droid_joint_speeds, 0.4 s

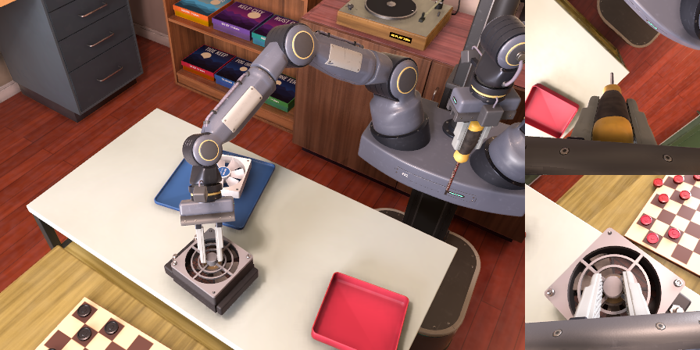R joints 25 52 12 55 9 47 -67, 709 -336 112, 51 39 -77, 61 -80 0, 24. L joints -20 14 29 94 -20 89 -94, 336 41 317, 0 0 -100, -57 82 0, 31. Torso joints 499. Base. Camera 1164 60 963, -60 -36 -72, -51 86 0

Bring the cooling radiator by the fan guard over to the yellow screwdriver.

[0.03, -0.36, 0.09, 0.67, 0.03, -0.22, -0.09, 0.91, 0.00, 0.00, 0.00, 0.00, 0.00, 0.00, 0.00, 0.85, 0.000, 0.000, 0.000, 0.000]
